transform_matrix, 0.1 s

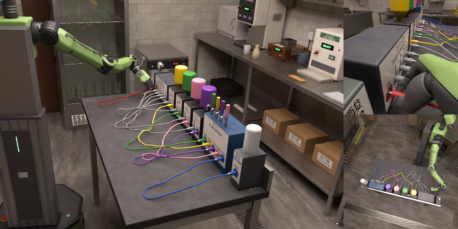R 316 -721 76, 8 -54 -84, -97 -23 5, 2, tips 15 35 124, 16 59 126, 7 45 62, -10 44 56. Base. Camera -1722 -560 845, 90 -13 -42, -12 -99 4
matrix: 0.221 -0.972 0.080 0.316 -0.811 -0.229 -0.538 -0.721 0.541 0.054 -0.839 0.076; gripper: 0.002; thumb: 0.015 0.035 0.124; index: 0.016 0.059 0.126; middle: 0.007 0.045 0.062; ring: -0.010 0.044 0.056
base: 0.000 0.000 0.000

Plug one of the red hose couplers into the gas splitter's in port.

matrix: 0.218 -0.971 0.092 0.319 -0.811 -0.233 -0.537 -0.725 0.543 0.042 -0.839 0.078; gripper: 0.000; thumb: 0.020 0.062 0.112; index: 0.022 0.030 0.112; ring: -0.010 0.043 0.056
